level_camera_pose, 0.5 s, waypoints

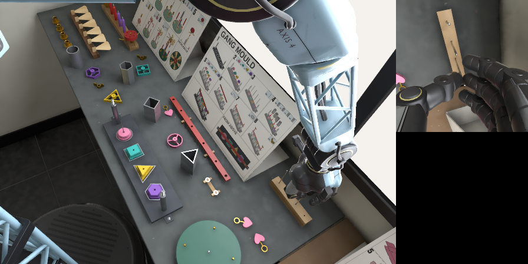R 341 775 354, 19 98 5, 94 -19 27, 0, tips 0 -11 175, 30 9 177, 0 11 179, -30 6 177. Camera 905, 5 82 57, 100 -6 0
R585694339519598505594481527000t500500500i500500500m500500500r500500500

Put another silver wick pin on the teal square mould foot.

R585686339t500505498m500495498r500501500
